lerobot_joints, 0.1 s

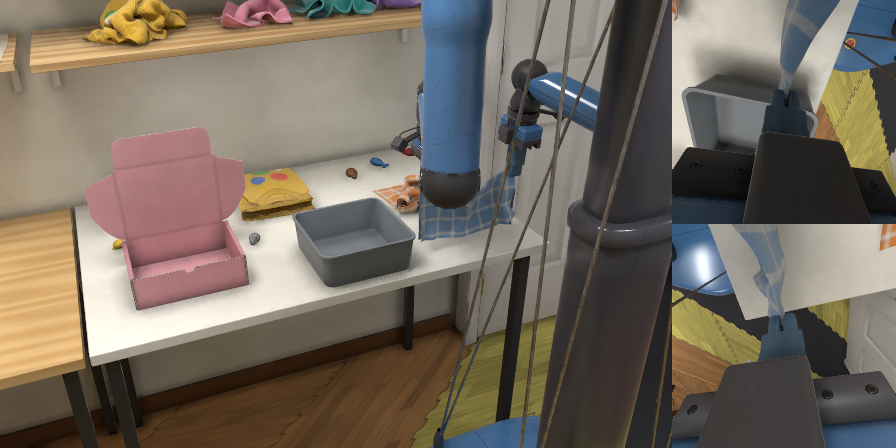R joints -23 -15 121 -2 -101 -67, 335 -116 947, 9 0 -100, 100 -1 9, 3. L joints -25 -15 120 -2 -100 -66, 334 107 944, 9 0 -100, -100 1 -9, 2. Torso joints 817. Base. Camera -831 763 1584, 82 -31 -48, -37 -93 -3
{"right_j1.pos": -22.8, "right_j2.pos": -15.5, "right_j3.pos": 120.8, "right_j4.pos": -1.8, "right_j5.pos": -100.6, "right_j6.pos": -67.3, "right_grip.pos": 3, "left_j1.pos": -24.8, "left_j2.pos": -15.1, "left_j3.pos": 120.0, "left_j4.pos": -2.1, "left_j5.pos": -100.2, "left_j6.pos": -66.1, "left_grip.pos": 3, "t1.pos": 816.9, "forward.pos": 0.0, "left.pos": 0.0, "turn_left.pos": 0.0}

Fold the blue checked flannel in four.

{"right_j1.pos": -22.8, "right_j2.pos": -15.5, "right_j3.pos": 120.8, "right_j4.pos": -1.8, "right_j5.pos": -100.6, "right_j6.pos": -67.3, "right_grip.pos": 4, "left_j1.pos": -24.8, "left_j2.pos": -15.1, "left_j3.pos": 120.0, "left_j4.pos": -2.1, "left_j5.pos": -100.2, "left_j6.pos": -66.1, "left_grip.pos": 0, "t1.pos": 816.9, "forward.pos": 0.1, "left.pos": -0.2, "turn_left.pos": 0.0}
